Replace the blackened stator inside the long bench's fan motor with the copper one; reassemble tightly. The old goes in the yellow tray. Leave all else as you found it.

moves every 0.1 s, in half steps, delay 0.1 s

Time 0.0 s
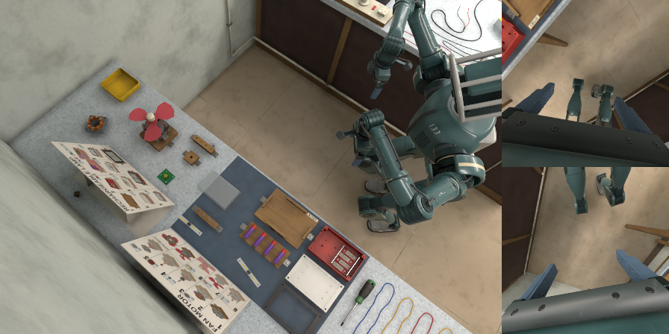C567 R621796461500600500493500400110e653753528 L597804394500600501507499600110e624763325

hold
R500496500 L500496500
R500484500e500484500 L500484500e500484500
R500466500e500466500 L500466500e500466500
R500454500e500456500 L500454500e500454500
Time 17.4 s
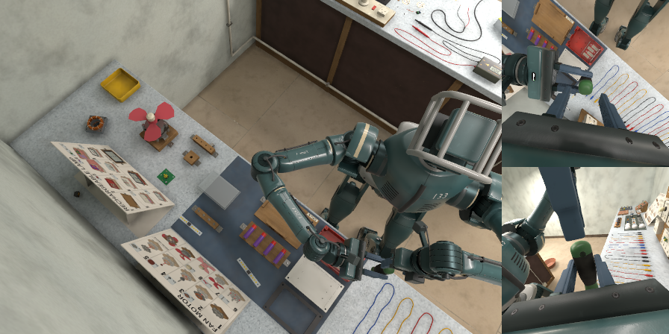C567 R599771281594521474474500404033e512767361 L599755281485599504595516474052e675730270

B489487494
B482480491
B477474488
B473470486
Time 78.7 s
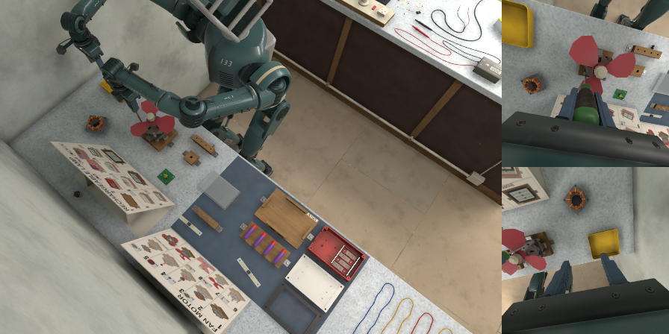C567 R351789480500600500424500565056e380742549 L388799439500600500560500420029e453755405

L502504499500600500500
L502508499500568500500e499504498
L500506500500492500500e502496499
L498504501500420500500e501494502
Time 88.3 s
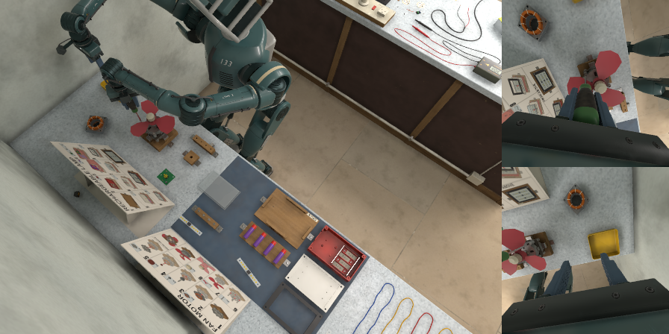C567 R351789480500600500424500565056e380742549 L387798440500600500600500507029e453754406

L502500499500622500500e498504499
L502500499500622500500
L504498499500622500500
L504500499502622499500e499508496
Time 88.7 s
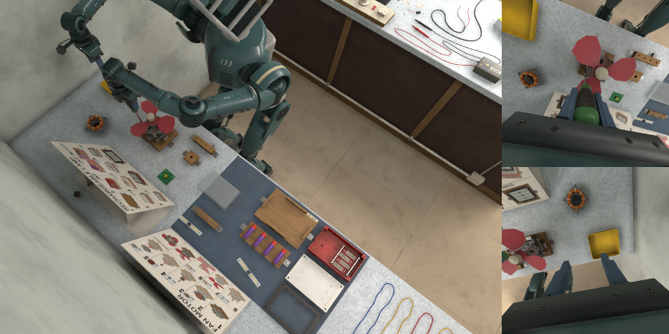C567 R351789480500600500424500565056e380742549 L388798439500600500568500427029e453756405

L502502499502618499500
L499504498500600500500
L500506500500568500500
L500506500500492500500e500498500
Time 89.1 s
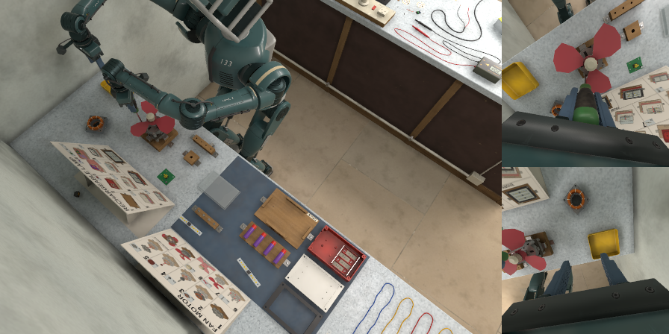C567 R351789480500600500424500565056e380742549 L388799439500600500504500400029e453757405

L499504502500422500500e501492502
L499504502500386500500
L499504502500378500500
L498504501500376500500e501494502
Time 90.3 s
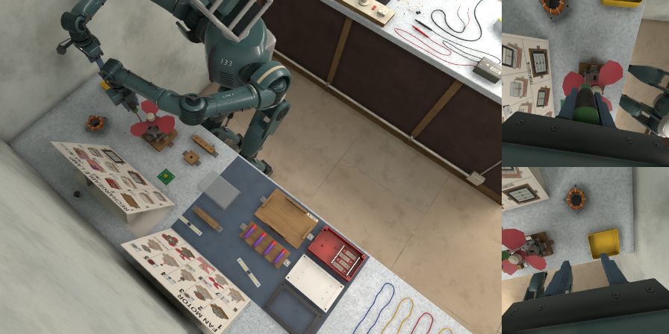C567 R351789480500600500424500565056e380742549 L387799439500600500560500580029e454753406

L499504496500376500500
L501504496500378500500
L501504498498378501500e504486501
L501504498498376501500
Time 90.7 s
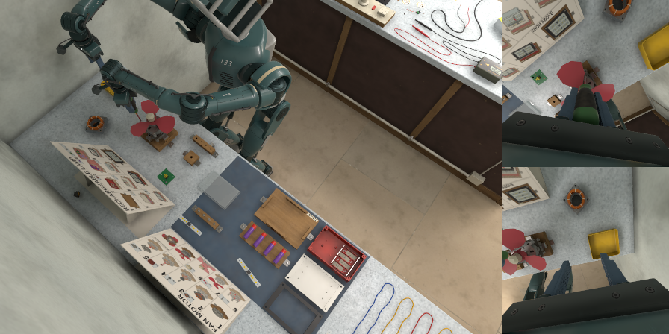C567 R351789480500600500424500565056e380742549 L387799439499600500476500597029e455750406

L501504498500376500500e503484503
L501504498500378500500
L502504499500378500500
L502504499500378500500e505482505
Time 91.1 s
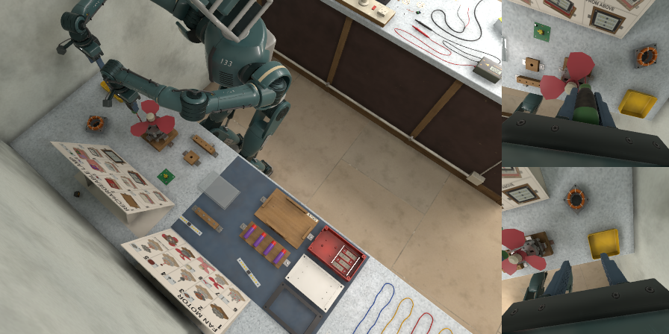C567 R351789480500600500424500565056e380742549 L387799438500600500409500542029e455747407

L502504499500386500500
L502504499500426500500
hold
hold
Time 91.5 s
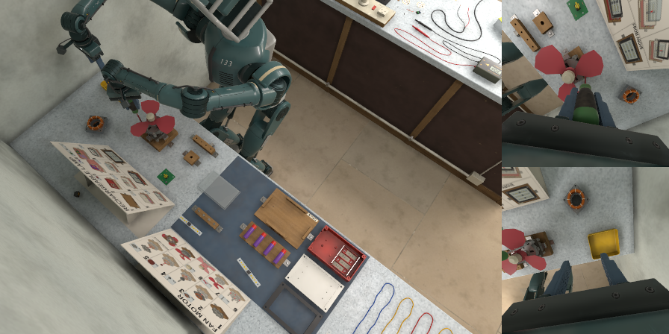C567 R351789480500600500424500565056e380742549 L388799438499600500401499489029e456744407

hold
L500492500499510498500
L500484500499528498500
L498482499500564500500
L497490497500598500500e498506499
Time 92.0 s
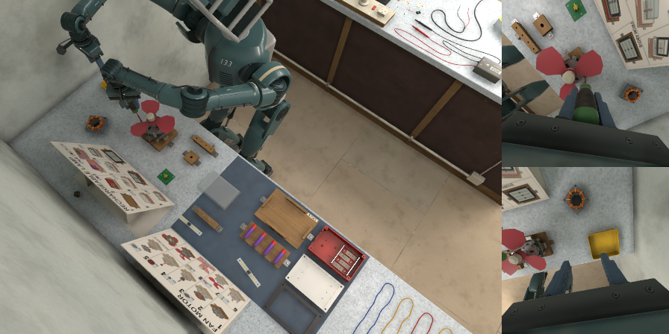C567 R351789480500600500424500565056e380742549 L388797438500600500400500504029e456745408

L498496492500614500500e498510494
L499498490500618500500e500512492
L502500485500618500500e501512487
L504500482500618500500e504512482
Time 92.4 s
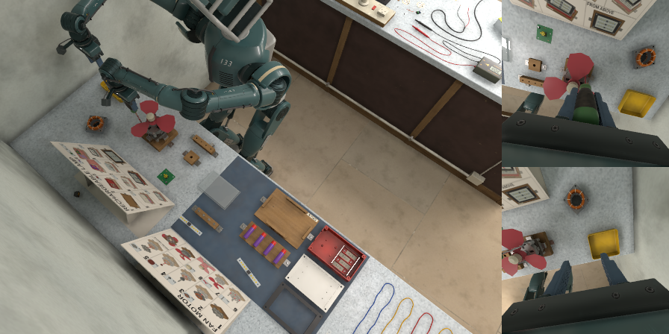C567 R351789480500600500424500565056e380742549 L387796437500600500436500577029e456747406

L510500481500618500500e505514478
L513500480500618500500e508514475
L516498481502618499500e514510474
L520498482499618498500e512508476
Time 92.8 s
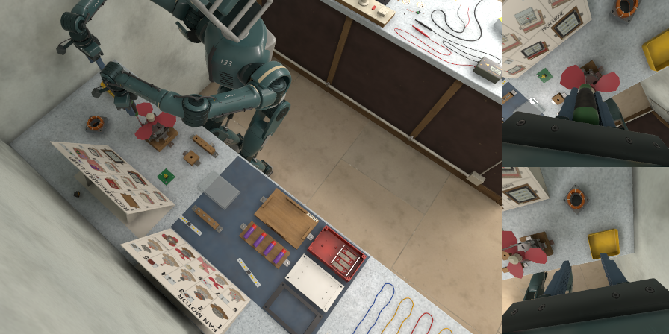C567 R351789480500600500424500565056e380742549 L389796433499600500517500599029e458750401

L523500484499618498500e512508476
L524500488500618500500e514510474
L525500492502618499500e516510473
L526500495500618500500e513508478
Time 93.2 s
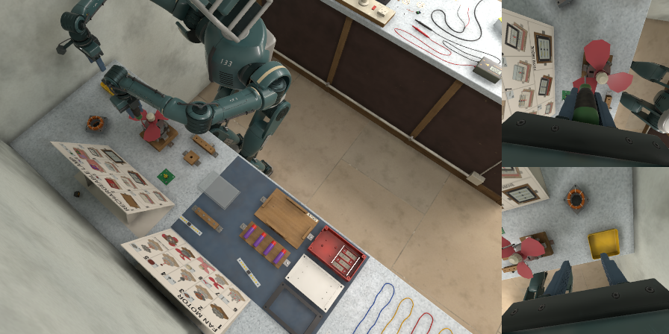C567 R351789480500600500424500565056e380742549 L394796430499600500586500551029e461752395

L524500498500618500500e511510480
L520500499500618500500e510512483
L514500498500618500500e505512488
L510500499499618498500e502512493
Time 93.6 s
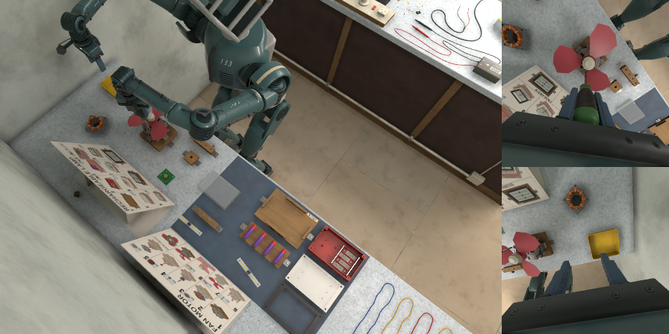C567 R351789480500600500424500565056e380742549 L399796429499600500595501468029e463754391

L506504500499618498500e499514496
L504508499500618500500
L501512498502618499500
L501514498502610499500e499512496
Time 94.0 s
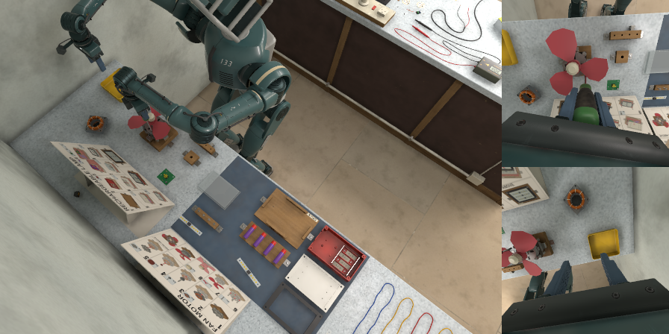C567 R351789480500600500424500565056e380742549 L400797429500600500536500407029e463758390

L500514500500570500500
L500512500
L500508500500504500500
L500506500
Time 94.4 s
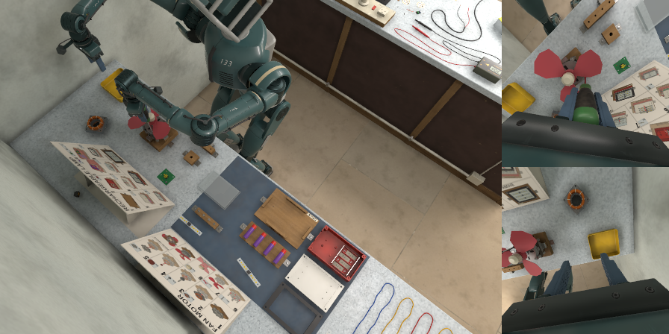C567 R351789480500600500424500565056e380742549 L400799429500600500495500400029e463759390

hold
hold
L500506500500450500500
L498506501500400500500
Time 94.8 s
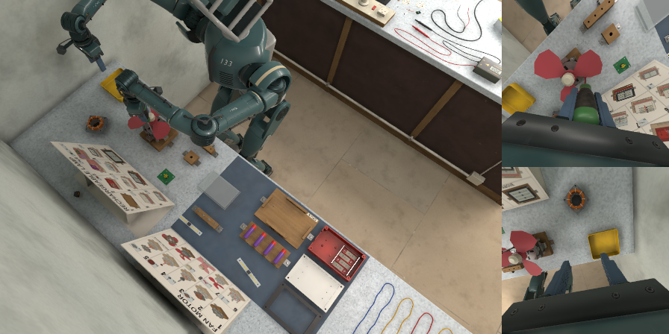C567 R351789480500600500424500565056e380742549 L400799429500600500508500400029e463759390

L498506501500380500500e501492502
L498506501500378500500
L498506501500376500500
L496504501500378500500e499488504
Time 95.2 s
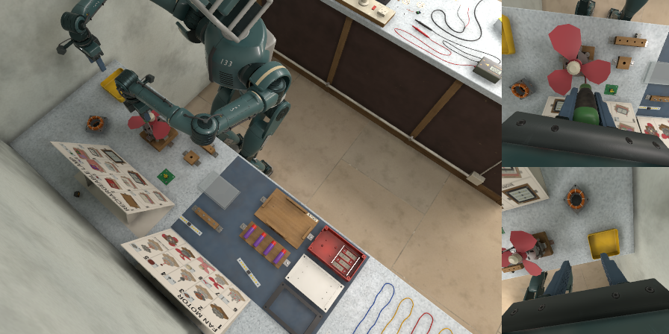C567 R351789480500600500424500565056e380742549 L400800429499600500582501443029e463757390

L496504501499378498500
L496504501498378501500
L498504501498378501500e504486501
L498504499500378500500
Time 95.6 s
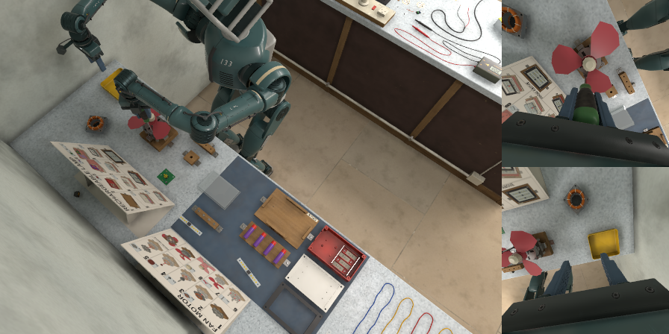C567 R351789480500600500424500565056e380742549 L399800429500600500596500527029e463754391

L497504497500378500500
L497504497500378500500e501486504
L499504498498378501500
L499504498498380501500
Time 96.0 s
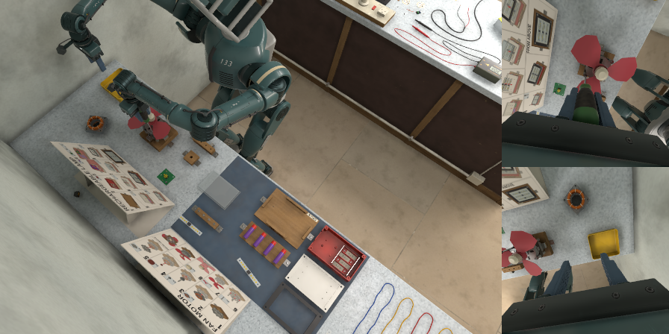C567 R351789480500600500424500565056e380742549 L399800429500600500540500592029e464752392

L499504496500380500500e506484500
L501504496500378500500
L501504498498378501500
L501504498498378501500e505480505
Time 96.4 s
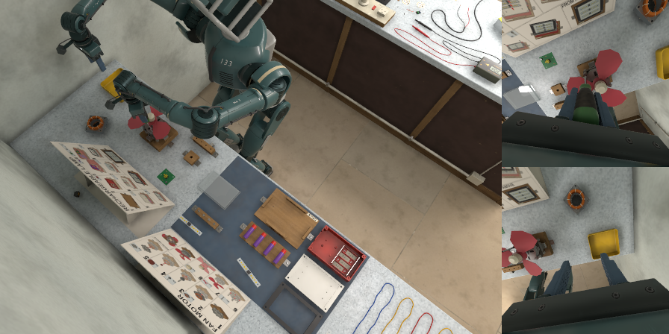C567 R351789480500600500424500565056e380742549 L399800428500600500454500589029e465748392

L501504498498378501500
L502504499498380501500e506478507
L502504499498380501500
L502504499498386501500e506478507
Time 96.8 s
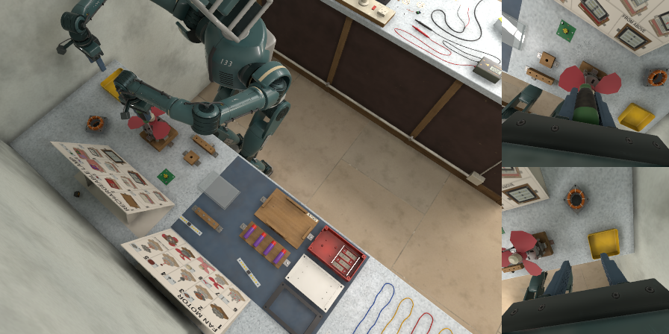C567 R351789480500600500424500565056e380742549 L400800428500600500402500521029e466744393

L502504499498428501500
L499504498500472500500
L499504498
hold
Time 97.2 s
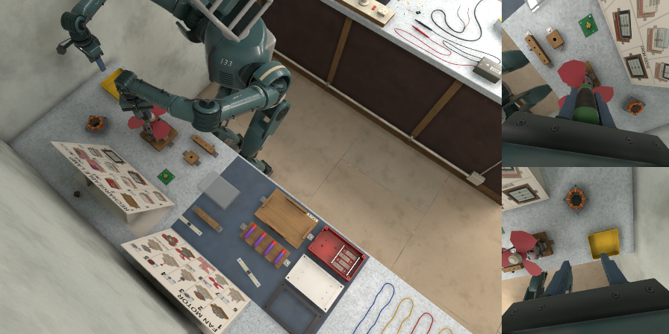C567 R351789480500600500424500565056e380742549 L400800428500600501401500488029e467742394

L500502500498504501500
L500500500498516501500
L500496500500536500500
L498494499500572500500
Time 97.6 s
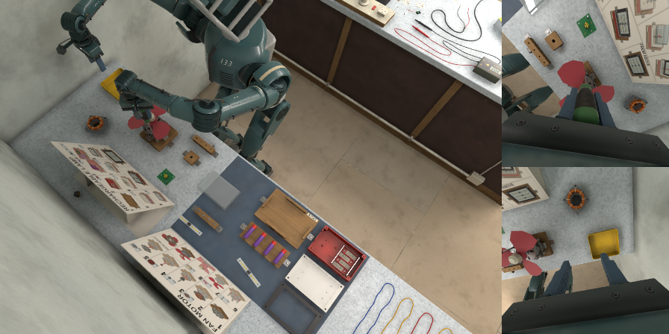C567 R351789480500600500424500565056e380742549 L400799428500600500400500501029e467743393

L498496499500604500500e495514497
L498500501500618500500
L498500501500622500500
L498500501500622500500e495518495
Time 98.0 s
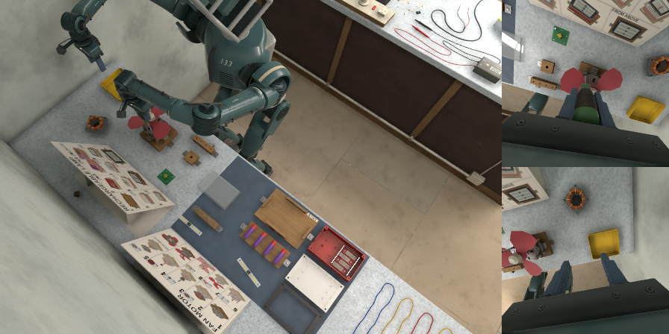C567 R351789480500600500424500565056e380742549 L400799428500600500432500573029e466747392

L497500503500622500500
L499500504499622498500
L499500502499622498500e496516499
L501500502500622500500
